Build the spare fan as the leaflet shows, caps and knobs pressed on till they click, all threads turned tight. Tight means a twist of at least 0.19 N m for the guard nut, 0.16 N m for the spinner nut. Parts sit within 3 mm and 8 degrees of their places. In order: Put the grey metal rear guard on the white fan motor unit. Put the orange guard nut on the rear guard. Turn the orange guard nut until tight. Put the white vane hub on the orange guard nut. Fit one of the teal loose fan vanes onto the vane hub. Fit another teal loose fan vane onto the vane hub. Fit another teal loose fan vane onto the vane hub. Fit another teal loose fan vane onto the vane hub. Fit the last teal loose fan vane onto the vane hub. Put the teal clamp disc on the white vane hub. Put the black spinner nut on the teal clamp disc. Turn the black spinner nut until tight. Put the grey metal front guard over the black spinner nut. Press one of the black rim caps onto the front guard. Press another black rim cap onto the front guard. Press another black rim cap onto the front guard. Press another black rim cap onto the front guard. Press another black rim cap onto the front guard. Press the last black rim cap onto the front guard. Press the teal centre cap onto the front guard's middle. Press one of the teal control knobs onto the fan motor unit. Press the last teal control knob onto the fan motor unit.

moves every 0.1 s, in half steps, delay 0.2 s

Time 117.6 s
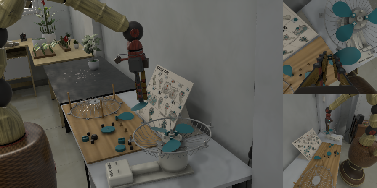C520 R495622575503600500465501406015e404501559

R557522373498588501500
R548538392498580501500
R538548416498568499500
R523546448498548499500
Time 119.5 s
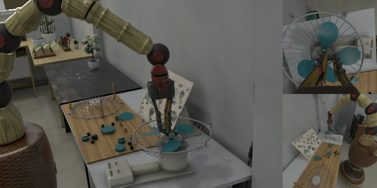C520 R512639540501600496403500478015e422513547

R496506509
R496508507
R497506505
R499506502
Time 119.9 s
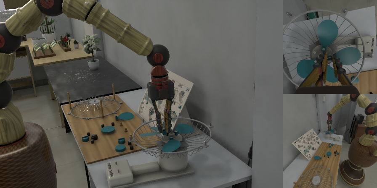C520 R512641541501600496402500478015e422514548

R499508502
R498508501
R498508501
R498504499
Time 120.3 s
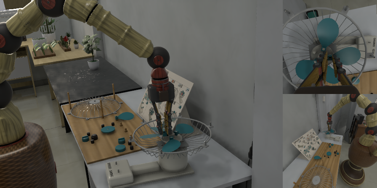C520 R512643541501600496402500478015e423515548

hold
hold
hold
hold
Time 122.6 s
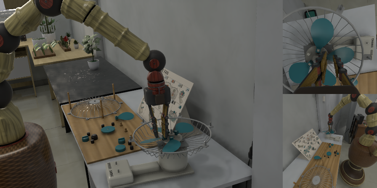C520 R508645540501600496402500478020e421514547

R498478501
R497458503500496500500
R494438510502486499500
R487434522502472499500
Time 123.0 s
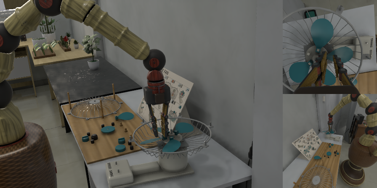C520 R508643540501600496402500478020e421514547

R478438549499456498500
R466450575499444498500
R453462604500432500500
R447470620502422501500
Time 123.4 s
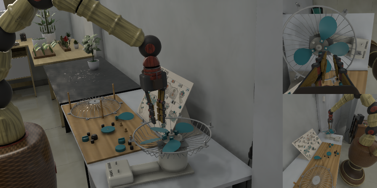C520 R505631547503600497410501456020e414508549

R444482631502416501500
R442490631502416501503
R442496631502416501500
R441500629504416501500
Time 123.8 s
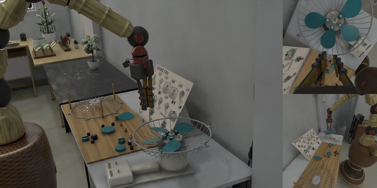C520 R494626574503600499452501412020e403501560

R443506629504416501500
R441512629504416501500
R443518629503416503500
R443522629503416503500
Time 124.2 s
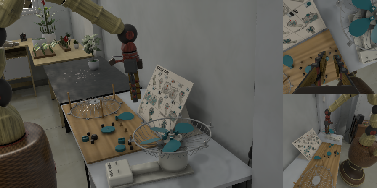C520 R482627601502600502509502400023e398500568

R445526628503416503500
R443528627505416503500
R444534625505416503500
R446540622502416501500
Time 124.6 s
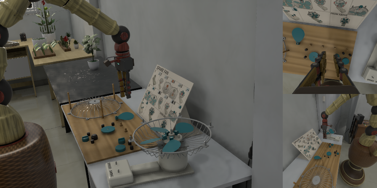C520 R471632627498600503563503423023e398503579

R447548620502416501500
R448554617502416501503
R451566610503418503500
R456576599503420503500
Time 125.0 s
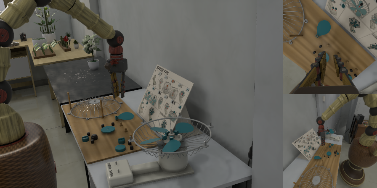C520 R460642652496600501596504471023e400510594

R466578575502430501500
R477572552502444499500
R486556526502460499500
R495544512502472501500
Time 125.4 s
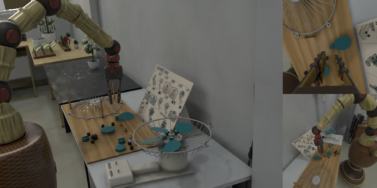C520 R453657668494600498598506520026e403521608

R499538502502482501500
R500538500502488499500
R498526499
hold
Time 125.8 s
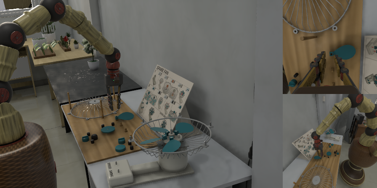C520 R453667670493600497594507535026e405527612

Re509504512
R499496496500500500500
R499498498
hold
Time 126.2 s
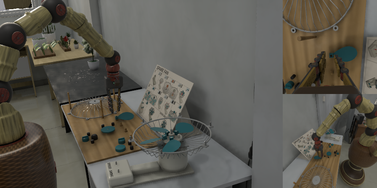C520 R452668670494600498593506536026e406527613

R501504498
R504520493
R504534491
R502538493
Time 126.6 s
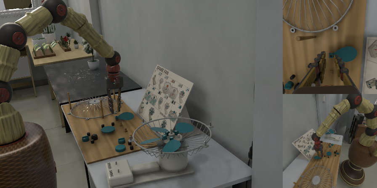C520 R453670670494600497593507536026e406528614

R501528496
R499512496
R499500498502500499500
R497498497
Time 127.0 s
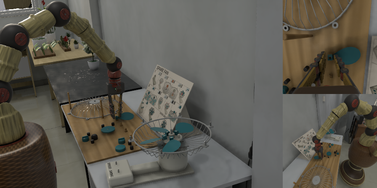C520 R454676669494600497593507536026e408532615

R498498499500500500487
hold
hold
hold
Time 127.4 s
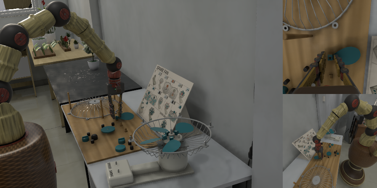C520 R453676669494600498593507536026e408532615

hold
R497498497
hold
hold
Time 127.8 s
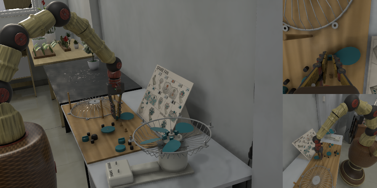C520 R453676669494600498593506536015e408532615

R499498496501500502497
hold
R499498496500500500500
hold
hold
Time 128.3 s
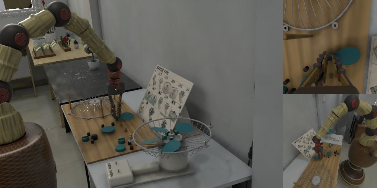C520 R453676669493600498593507536015e408532615

hold
hold
R497496495507500494500
R494492493511500489500
R495482495510500489500
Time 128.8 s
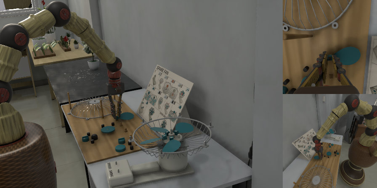C520 R453676669495600500593505536015e408531614

R497468495
R499454496500502500500
R500446494501504502500
R504448493500506500500
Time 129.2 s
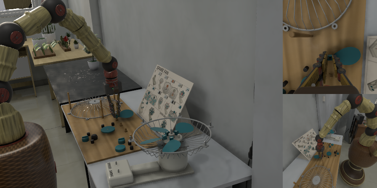C520 R453672669500600504594499535015e404526611

R507452488500506500500
R512442474498508501500
R524424456500512500500
R536410434500514500500
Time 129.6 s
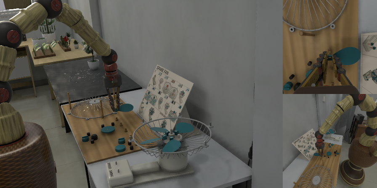C520 R454663667500600504595499532015e403522608

R546410415500516500500
R554418401500518500500
R559430393498518501500
R562440390498518501500
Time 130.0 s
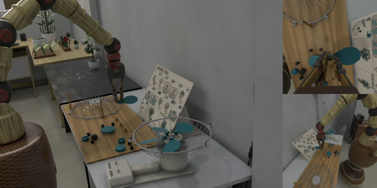C520 R463645651500600505598499520015e400510593

R563446388498518501500
R564452384498518501500
R566456381498518501500
R567462379498520501500
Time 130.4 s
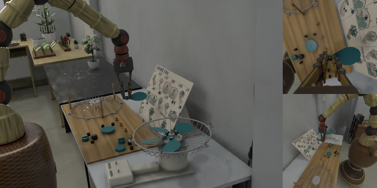C520 R474635631500600505600499509015e401506583

R570466380499520498500
R569470378499518498500
R567474379498518499500
R569480378498518499500
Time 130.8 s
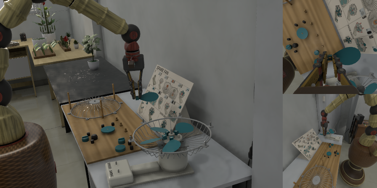C520 R490627604501600505600499494015e404503570

R569484378498518499500
R568490376498518501500
R570492376498518501500
R570500376499518498500
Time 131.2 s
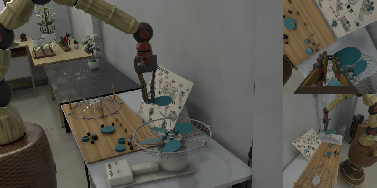C520 R502624583501600504599500483015e409504564

R569506378499518498500
R566516381498518499500
R562526390498518499500
R549540412498516499500
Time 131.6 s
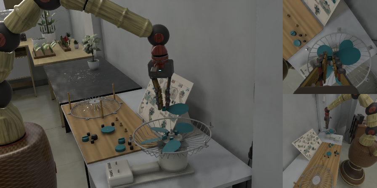C520 R518625555501600504595500470015e421511552

R534548439498512499500
R517550469498508499500
R506544490
R498526501
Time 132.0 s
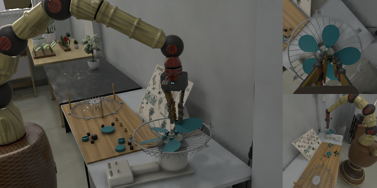C520 R526635541501600504592500461015e429519546

R496508501499500498500
R498496501
hold
hold
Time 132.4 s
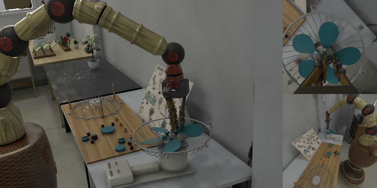C520 R526638541502600503592499461015e430520546

hold
hold
hold
R496498499
R495502497
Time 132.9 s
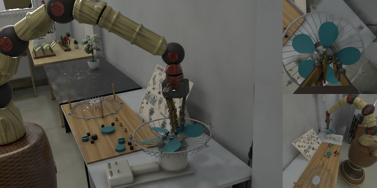C520 R526639541502600503592499461015e430520546

R497506495
R497508495
R497508497
R496506499
